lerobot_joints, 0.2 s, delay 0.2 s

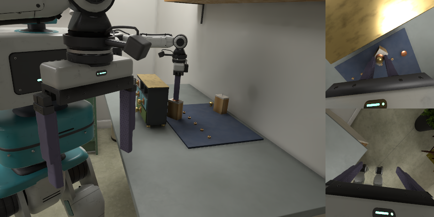R joints 116 27 -92 95 -66 98 -111, 429 -96 261, 0 0 -100, 0 -100 0, 128. L joints 88 140 -84 107 93 -94 4, 68 637 121, 0 0 -100, -60 80 0, 34. Torso joints 322. Base. Camera 735 -311 497, -58 73 -36, 77 63 6
{"right_j1.pos": 116.0, "right_j2.pos": 27.4, "right_j3.pos": -91.9, "right_j4.pos": 95.1, "right_j5.pos": -66.0, "right_j6.pos": 97.8, "right_j7.pos": -111.0, "right_grip.pos": 100, "left_j1.pos": 87.8, "left_j2.pos": 139.5, "left_j3.pos": -83.8, "left_j4.pos": 106.6, "left_j5.pos": 92.9, "left_j6.pos": -94.1, "left_j7.pos": 4.2, "left_grip.pos": 26, "t1.pos": 322.2, "forward.pos": 0.0, "left.pos": 0.0, "turn_left.pos": 0.0}

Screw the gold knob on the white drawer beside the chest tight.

{"right_j1.pos": 116.0, "right_j2.pos": 27.4, "right_j3.pos": -91.9, "right_j4.pos": 95.2, "right_j5.pos": -66.1, "right_j6.pos": 97.7, "right_j7.pos": -110.9, "right_grip.pos": 100, "left_j1.pos": 87.3, "left_j2.pos": 139.5, "left_j3.pos": -83.5, "left_j4.pos": 106.5, "left_j5.pos": 93.2, "left_j6.pos": -93.9, "left_j7.pos": 54.7, "left_grip.pos": 26, "t1.pos": 322.2, "forward.pos": 0.0, "left.pos": 0.0, "turn_left.pos": 0.0}
